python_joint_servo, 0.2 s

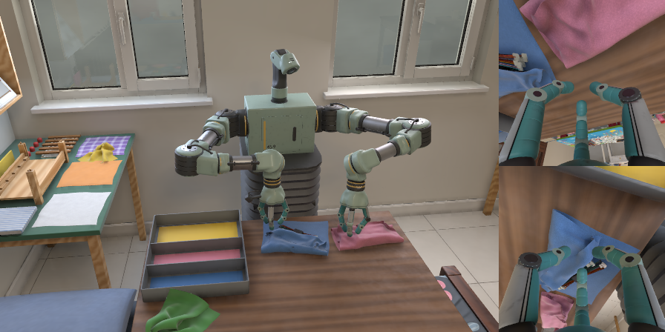R joints 93 27 -96 125 -128 102 81, 400 -78 78, 9 1 -100, -96 27 -9, 38, tips 0 -28 147, 23 13 146, -23 14 147. L joints 100 43 -104 115 -123 86 141, 503 179 95, 23 -7 -97, -3 100 -8, 29, tips 0 22 146, 19 -11 147, -20 -12 146. Torso joints 242. Base. Camera 1643 -266 973, -88 8 -47, 10 100 -2
right.servo_j([1.623, 0.479, -1.676, 2.175, -2.234, 1.789, 1.415])
right.gripper.move(0.038)
right.move_thumb(0.000, -0.028, 0.147)
right.move_index(0.023, 0.013, 0.146)
right.move_middle(-0.023, 0.014, 0.147)
left.servo_j([1.748, 0.751, -1.815, 2.000, -2.145, 1.499, 2.453])
left.gripper.move(0.029)
left.move_thumb(0.000, 0.022, 0.146)
left.move_index(0.019, -0.011, 0.147)
left.move_middle(-0.020, -0.012, 0.146)
torso.move(0.242)
base.move(0.000, 0.000, 0.000)

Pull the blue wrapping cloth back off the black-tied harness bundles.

right.servo_j([1.605, 0.505, -1.720, 2.193, -2.198, 1.743, 1.241])
right.gripper.move(0.040)
right.move_index(0.024, 0.014, 0.147)
right.move_middle(-0.024, 0.014, 0.147)
left.gripper.move(0.030)
left.move_thumb(0.000, 0.023, 0.147)
left.move_middle(-0.020, -0.012, 0.147)
